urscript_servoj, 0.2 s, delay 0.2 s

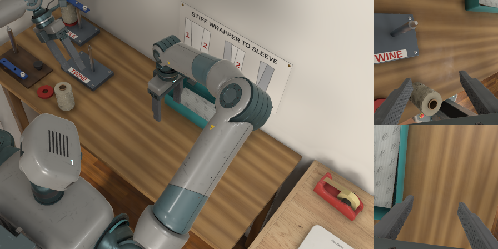R joints 129 8 -119 98 -53 66 -14, 546 26 158, 2 0 -100, -100 7 -2, 85. L joints 80 76 -66 102 123 -90 27, 507 394 140, -2 -57 -82, -3 -82 58, 90. Torso joints 561. Base. Camera -210 -499 1340, 51 30 -81, 57 -82 5
servoj([2.2507, 0.1368, -2.0854, 1.7120, -0.9192, 1.1592, -0.2375]) # right
rq_move(86) # right
servoj([1.4029, 1.3310, -1.1487, 1.7775, 2.1406, -1.5655, 0.4724]) # left
rq_move(76) # left
set_torso([0.561])
set_base([0.000, 0.000, 0.0000])

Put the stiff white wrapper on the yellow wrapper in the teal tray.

halt
